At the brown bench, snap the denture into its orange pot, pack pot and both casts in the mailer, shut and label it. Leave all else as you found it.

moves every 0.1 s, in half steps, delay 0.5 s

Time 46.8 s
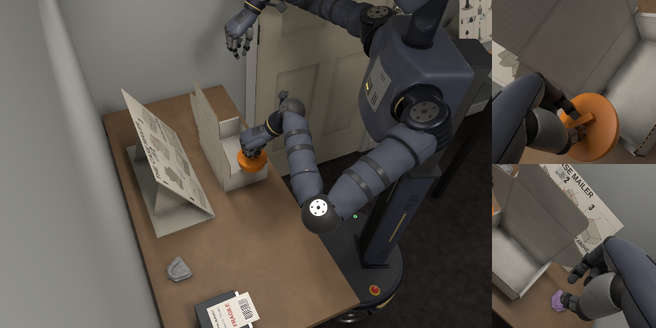C549 R493678527500600500420500439005t515532625i516561626m507543574r490540566l478539560e554665600 L503723458500600500600500500000t515463624i516442625m507455562r490458556l478459551e541688378

L460504557499476503500e482490582
L471502540499482503500e489492562
L480502526501488502500
L489500513501494502500
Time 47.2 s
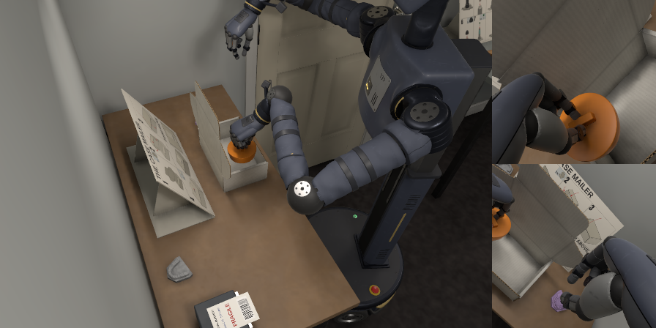C549 R493678527500600500420500439005t515532625i516561626m507543574r490540566l478539560e554665600 L494724470500600500598500518000t515463624i516442625m507455562r490458556l478459551e534690396

hold
hold
hold
L508518503
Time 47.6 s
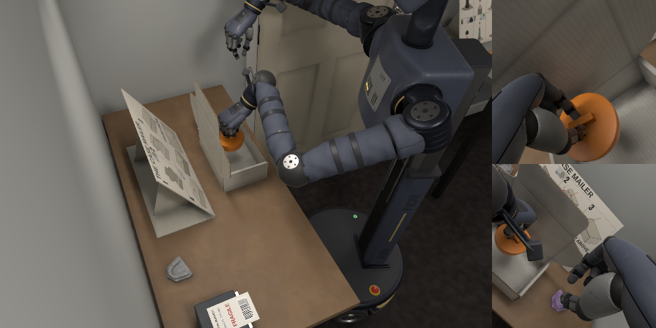C549 R493678527500600500420500439005t515532625i516561626m507543574r490540566l478539560e554665600 L485726483500600500593500536000t515463624i516442625m507455562r490458556l478459551e530689415

L513538504
L507556501
L495566496
L489564492
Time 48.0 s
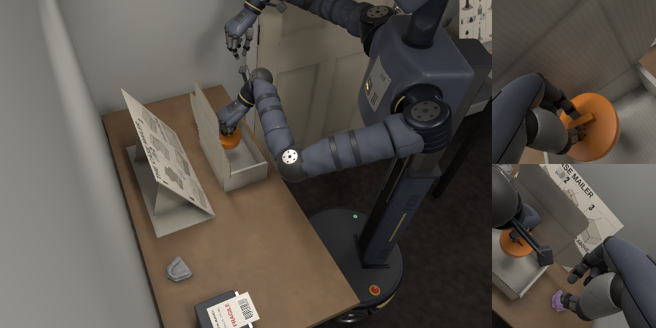C549 R493678527500600500420500439005t515532625i516561626m507543574r490540566l478539560e555665600 L483726485500600500592500539000t515463624i516442625m507455562r490458556l478459551e529688417

L487556493e508516498
L491546496502500499500e506512499
L494536497e505512502
L497528499e505510502
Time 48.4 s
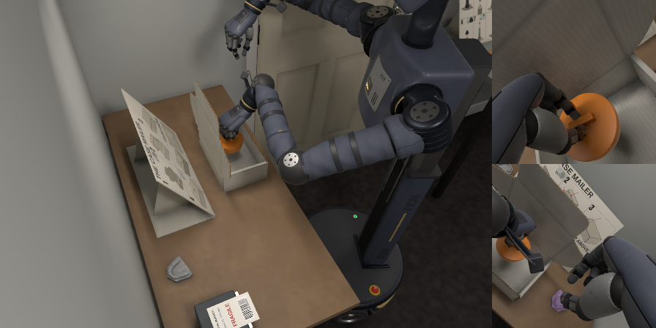C549 R493678527500600500420500439005t515532625i516561626m507543574r490540566l478539560e555665600 L485733485499600500592500538000t515463624i516442625m507455562r490458556l478459551e531692417

L500524500
L502514499
hold
hold
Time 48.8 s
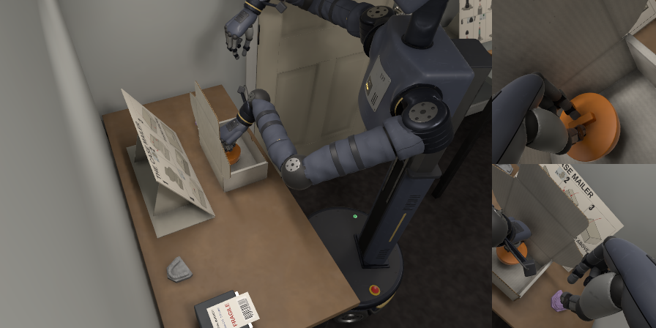C549 R493678527500600500420500439005t515532625i516561626m507543574r490540566l478539560e555665600 L482746484500600500592500539000t515463624i516442625m507455562r490458556l478459551e533697417

E508500
E532500
E565499
E596498
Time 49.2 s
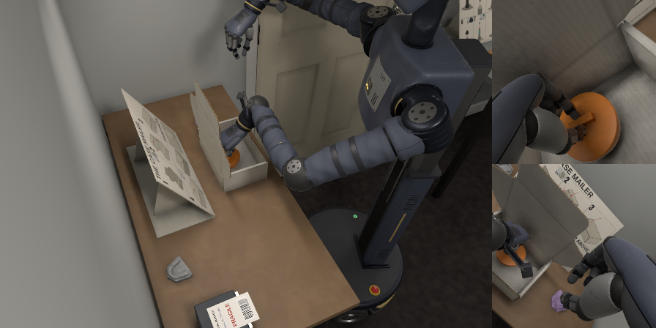C549 R493678527500600500420500439005t515532625i516561626m507543574r490540566l478539560e554665600 L482751484500600501592500539000t515463624i516442625m507455562r490458556l478459551e535699417

E615497
Lt503485495i503516494r499499500 E616497
E599497
E567498
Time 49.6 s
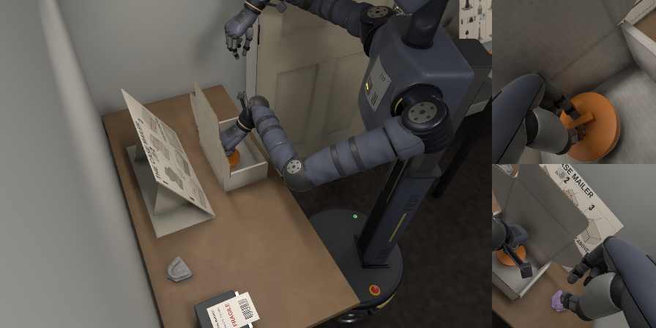C549 R493678527500600500420500439005t515532625i516561626m507543574r490540566l478539560e554665600 L482751484500600501592500539000t515463624i516442625m507455562r490458556l478459551e535699417

hold
hold
hold
hold
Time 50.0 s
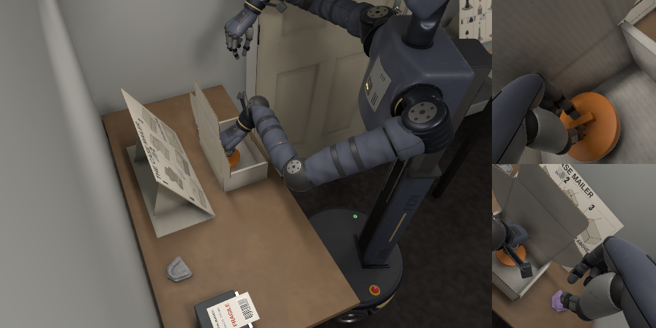C549 R493678527500600500420500439005t515532625i516561626m507543574r490540566l478539560e554665600 L482751484500600501592500539000t515463624i516442625m507455562r490458556l478459551e535699417

hold
hold
L500500500t501486495i502514494
Lt501494498i501506498
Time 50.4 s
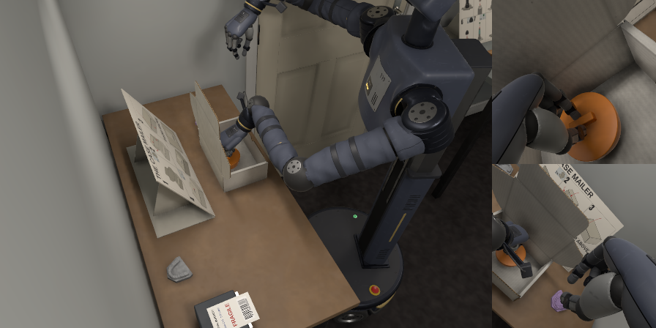C549 R493678527500600500420500439005t515532625i516561626m507543574r490540566l478539560e554665600 L482751484500600501592500539000t516464624i516442625m507455562r490457556l478458551e535699417

Lt500501500i500499500
Lt500502500i500498500
Lt500503500i500497500
Lt500503500i499497500
Lt500509500i499492500m500500502r500502502l500501501
Lm500501507r500501504l501502505
Lm500501505r501503505l500501504
Li500498500m500500506r500501506l501501506
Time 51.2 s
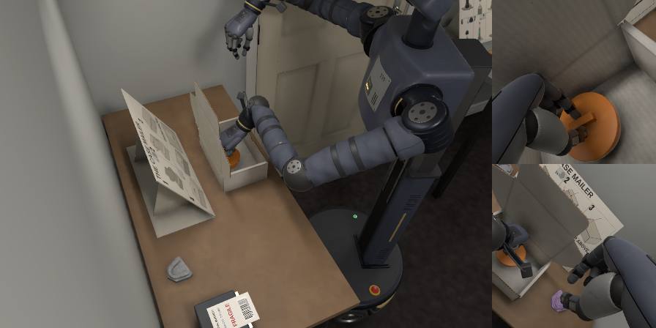C549 R493678527500600500420500439005t515532625i516561626m507543574r490540566l478539560e554665600 L482751484500600501592500539004t516466624i516440625m507455562r490457556l478458551e535699417

Lm500500502
Lm500500502r500499503l501501504
Lm499500502r500500502l500500502
L500484500
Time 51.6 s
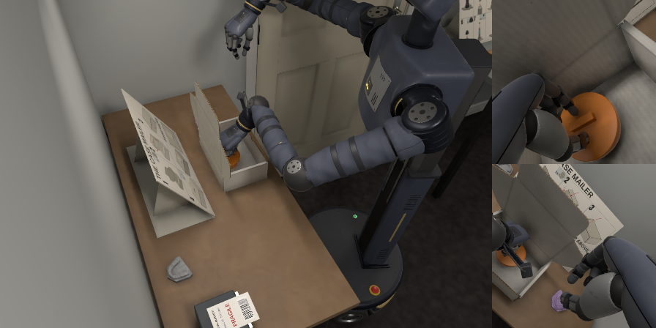C549 R493678527500600500420500439005t515532625i516561626m507543574r490540566l478539560e554665600 L482751484500600501592500539015t515474624i515432625m507456567r490459559l478460554e535699417

L502462500m500500502
L508440502m500500502
L515428506m500500502
L528424497498504500500m500500502e485470486
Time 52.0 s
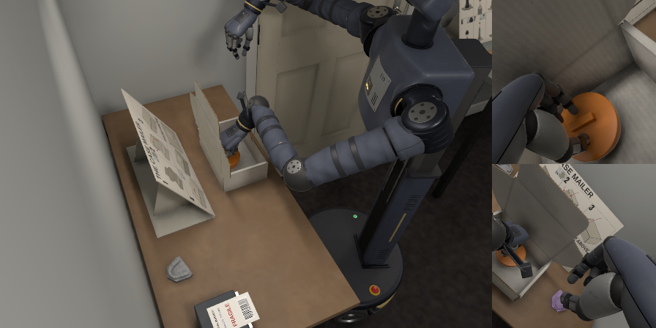C549 R493678527500600500420500439005t515532625i516561626m507543574r490540566l478539560e554665600 L482751484500600501592500539017t515475624i515431625m507456570r490460565l479461559e535699417

L542424482496510499500
L552432464494518499500e491470446
L560442449494522499500e491456430
L565448440494524499500e499456423
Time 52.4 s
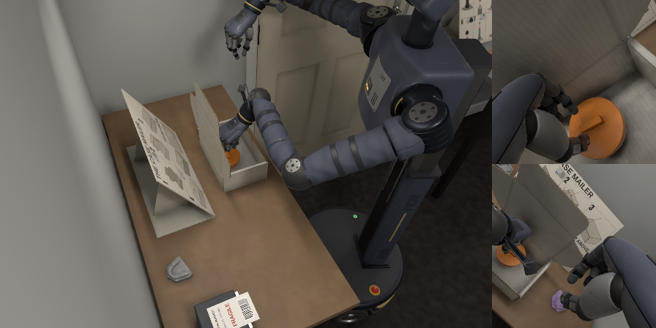C549 R493678527500600500420500439005t515532625i516561626m507543574r490540566l478539560e554665600 L483742484500600501592500539017t515475624i516431625m506456573r490460566l478461560e533696417

L565448438493526496500e501446422
L558450432493528496500e503422412
L548456425493528496500e516426405
L528464414492528498500e536446398
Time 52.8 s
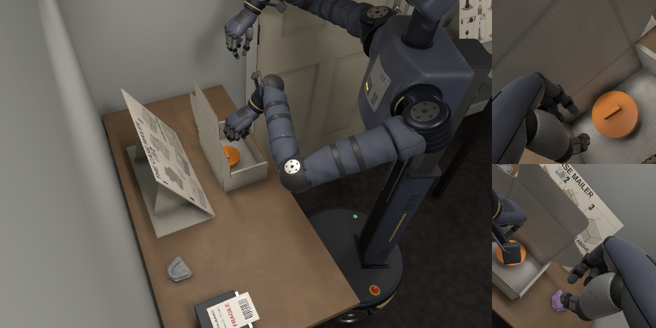C549 R493678527500600500420500439005t515532625i516561626m507543574r490540566l478539560e554665600 L491727480500600499595501531017t515475624i516431625m506456574r490460566l478461560e531690410

L507474405492530498500
L487486402492530498500
L471494404492528498500
L459504407494526500500
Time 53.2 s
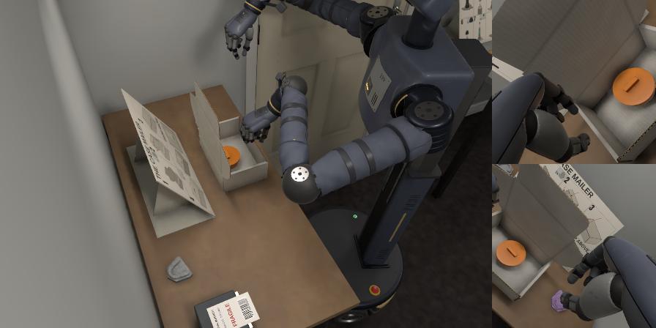C549 R493678527500600500420500439005t515532625i516561626m507543574r490540566l478539560e554665600 L506715464499600493600501510017t515475624i516431625m506456574r490460566l478461560e530677392

L452512412493526502500
L449520417493526502500
L444528420495526503500
L443536424495524503500
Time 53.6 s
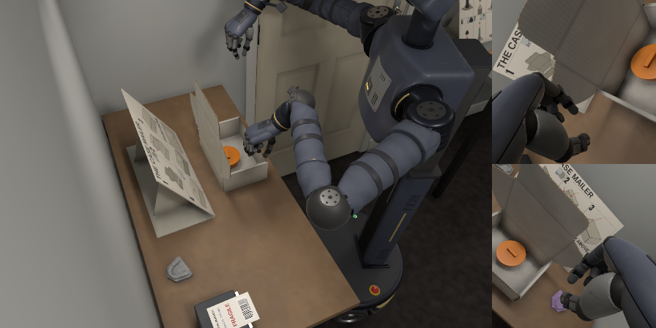C549 R493678527500600500420500439005t515532625i516561626m507543574r490540566l478539560e555665600 L506710444498599488599500487017t515475624i516431625m506456574r490460566l478461560e541668369

L439542429495524503500
L438544433495526505500
L438546433495526505500
L438546435495524505500
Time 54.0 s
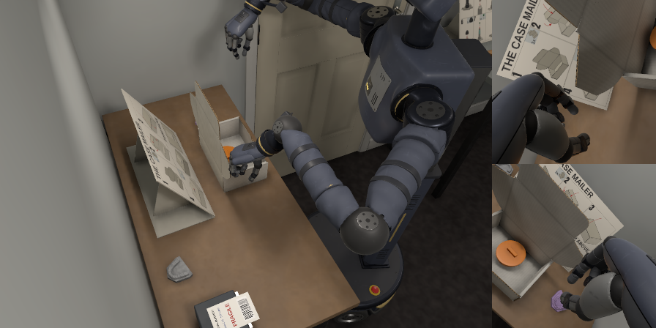C549 R493678527500600500420500439005t515532625i516561626m507543574r490540566l478539560e555665600 L495713425494598483595500468017t515475624i516431625m506456574r490460566l478461560e557667354

L438546435495524505500
L440546435495524505500
L440546435495526505500
L443544438495524505500
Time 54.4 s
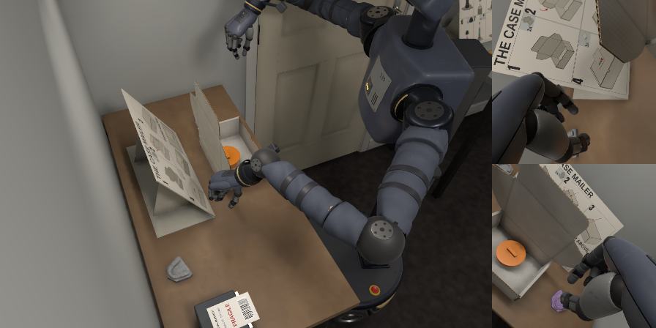C549 R493678527500600500420500439005t515532625i516561626m507543574r490540566l478539560e555665600 L483721411489598481588501452017t515475624i516431625m506456574r490460566l478461560e564668349

L448540444495522505500
L457530456495518503500
L471522468497512503500
L484512482498506501500
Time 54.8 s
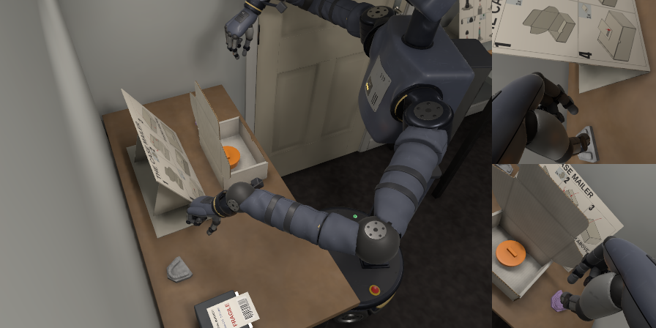C549 R493678527500600500420500439005t515532625i516561626m507543574r490540566l478539560e555665600 L467732394482596480576501435017t515475624i516431625m506456574r490460566l478461560e563670350

hold
hold
hold
hold
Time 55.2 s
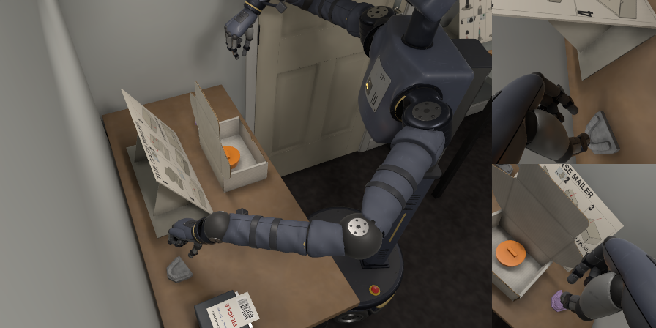C549 R493678527500600500420500439005t515532625i516561626m507543574r490540566l478539560e554665600 L456740383477595481566500425017t515475624i516431625m506456574r490460566l478461560e557675356

hold
Lt500507500i500493500
Lt500516500i500485500
Lt500523500i500478500
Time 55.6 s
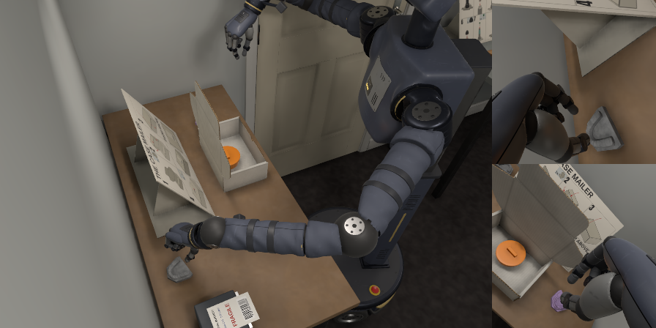C549 R493678527500600500420500439005t515532625i516561626m507543574r490540566l478539560e554665600 L455741382477595480564500423017t515475624i516431625m506456574r490460566l478461560e555676357

Lt500522500i500478500
hold
hold
hold
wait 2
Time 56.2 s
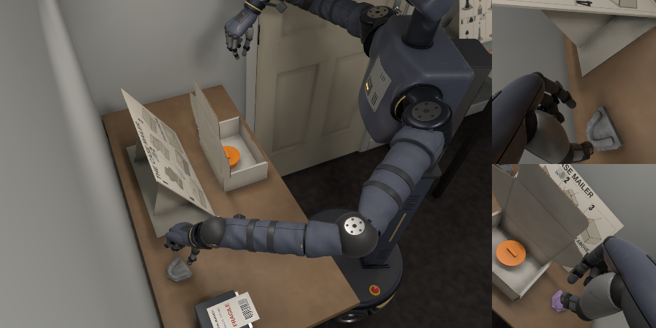C549 R493678527500600500420500439005t515532625i516561626m507543574r490540566l478539560e554665600 L455741382477595480564500424040t515490625i515416625m506456574r490460566l478461560e555676357

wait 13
L498504500500502500500
L493520496
L487538493500504500500
L482550491500504502500
L482556491500504502500
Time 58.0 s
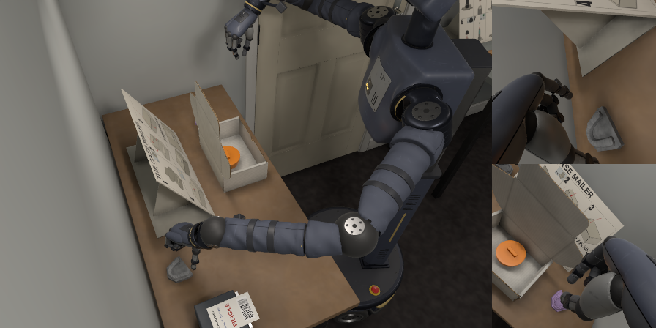C549 R493678527500600500420500439005t515532625i516561626m507543574r490540566l478539560e554665600 L455741382477595480564500424061t515504624i515402625m506456574r490460566l478461560e555676357

L486552490
L488544491500502500500
L489534493
L495524497
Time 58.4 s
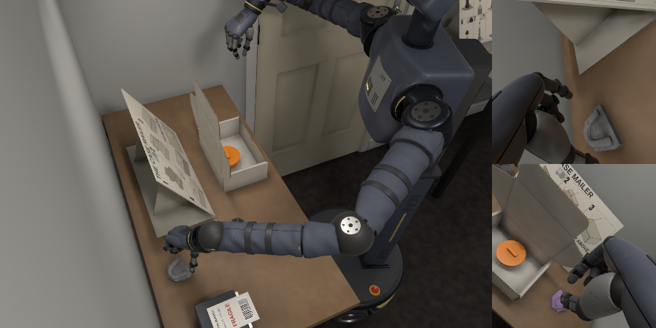C549 R494678527500600500420500439005t515532625i516561626m507543574r490540566l478539560e554665600 L453746381476595481563500422061t515504624i515402625m506456574r490460566l478461560e553679360

L499512498
hold
hold
Lt500498500i500503500
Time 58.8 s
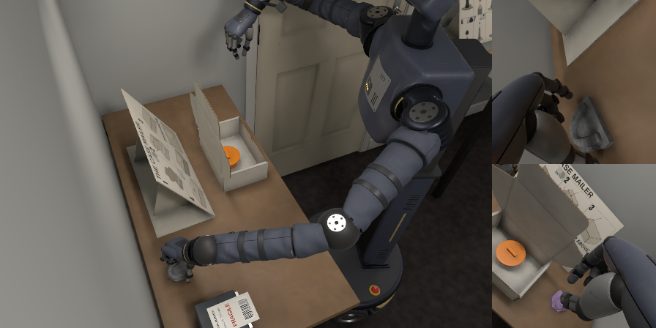C549 R493678527500600500420500439005t515532625i516561626m507543574r490540566l478539560e554665600 L450757379476595481561500421061t515504624i515402625m506456574r490460566l478461560e549686367

Lt500495500i500506500
Lt500495500i500506500
Lt500495500i500506500
Lt500495500i500506500
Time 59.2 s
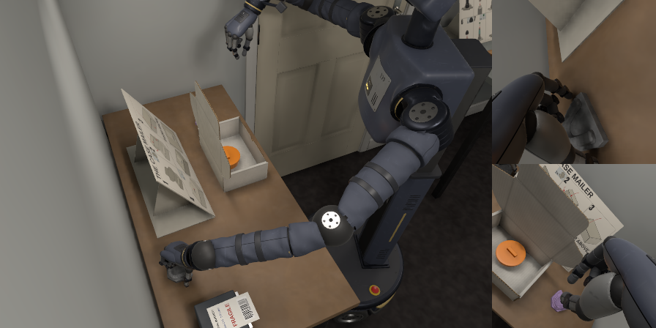C549 R493678527500600500420500439005t515532625i516561626m507543574r490540566l478539560e554665600 L449760378475595481561500421061t515504624i515402625m506456574r490460566l478461560e547688370

Lt500495500i500506500
Lt500495500i500506500
Lt500495500i500506500
Lt500495500i500506500
Lt500499500i500506500
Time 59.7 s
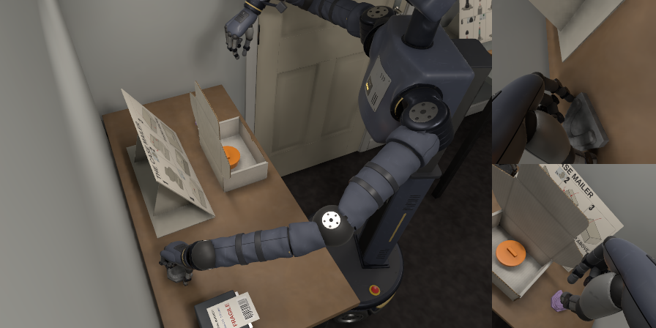C549 R493678527500600500420500439005t515532625i516561626m507543574r490540566l478539560e554665600 L449760378475595481561500421052t515500624i515408625m506456574r490460566l478461560e548688370

Lt500495500i500505500m500500499
Lt501489500i501510500m500500497r500500498l501500498
Lt501484500i501514499r500500497
Li501514499m500500497r500500497l501500497
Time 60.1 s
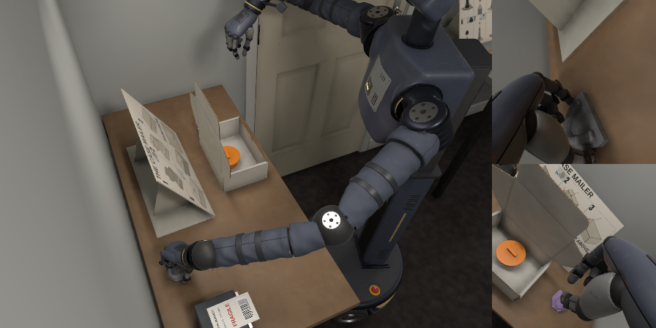C549 R493678527500600500420500439005t515532625i516561626m507543574r490540566l478539560e554665600 L449760378475595481561500421044t515495624i515416625m506456574r490460566l478461560e548688370

Lt501484499i501516498m500500497r500500497
Lm500500497r500500497l501500497
Lm500500497r500500497
hold
L501484502i502515499m500500497r500499497l500500498e503482486
L507460506e514468468
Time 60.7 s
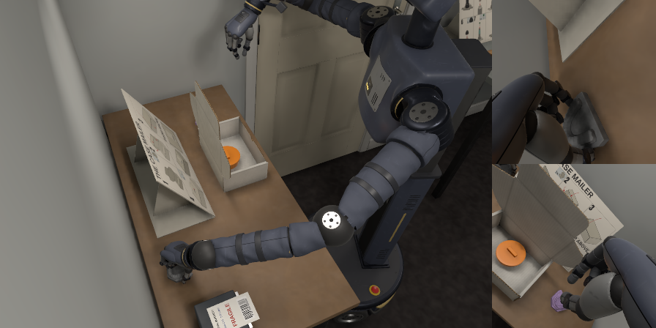C549 R493678527500600500420500439005t515532625i516561626m507543574r490540566l478539560e554665600 L449760378475595481561500421041t514493624i515417625m506456571r490460563l479461557e548688370

L516440512500496500500m500500497l500499498e526464455
L525436523500490500500e533458451
L539440534500482500500m500499498r500499499l500499499
L552446546502476500500
L562450557502470499500e543470459
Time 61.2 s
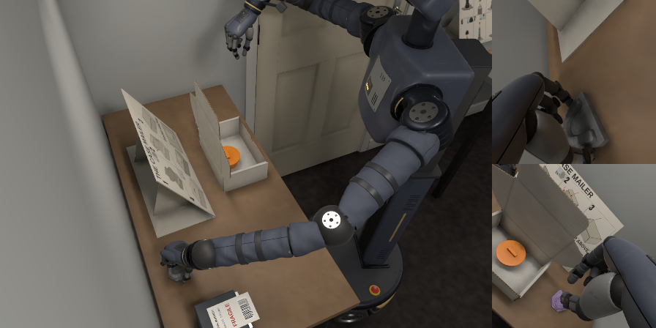C549 R493678527500600500420500439005t515532625i516561626m507543574r490540566l478539560e554665600 L449760378476595481561500421041t515493624i514418625m506456567r490460560l479461554e548687369

L564446564500468498500r499499499l500499499e538488470
L566444564500466500500e526486480
L567442562502464500500e516488487
L567442562502464499500
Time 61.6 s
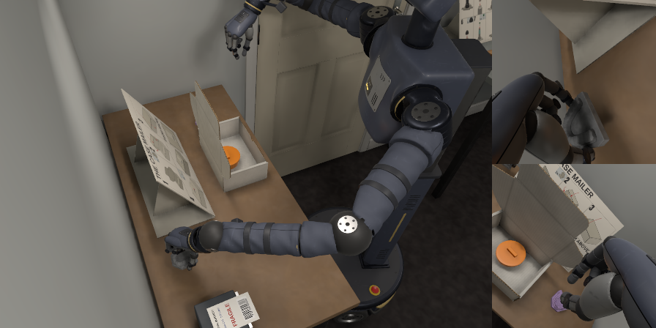C549 R493678527500600500420500439005t515532625i516561626m507543574r490540566l478539560e554665600 L453748382476595479565500424041t515492624i515418625m506456564r490459557l479460552e554677358

L567442562500464498500
L565442562499464498500
L564444564500464498500
L565450568500464498500
